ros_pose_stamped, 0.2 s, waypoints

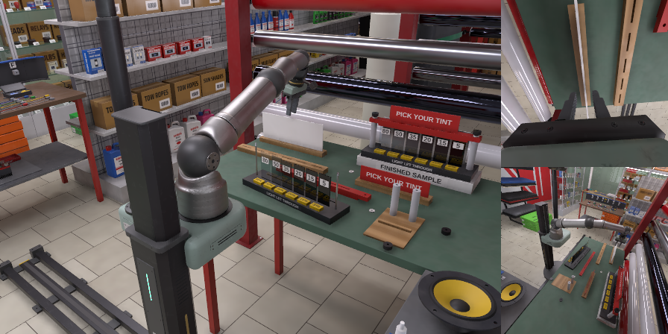R 746 174 168, 0 17 -98, -100 0 0, 30. Base. Camera -654 -767 715, 69 58 -43, 63 -78 -4
pose: {position: {x: 0.7463, y: 0.1736, z: 0.1679}, orientation: {x: -0.703, y: 0.705, z: 0.063, w: 0.060}}
gripper: {position: 0.0297}
base: {forward: 0.0000, left: 0.0000, turn_left: 0.000}

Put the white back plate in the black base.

pose: {position: {x: 0.7500, y: 0.1712, z: 0.1483}, orientation: {x: -0.703, y: 0.705, z: 0.063, w: 0.060}}
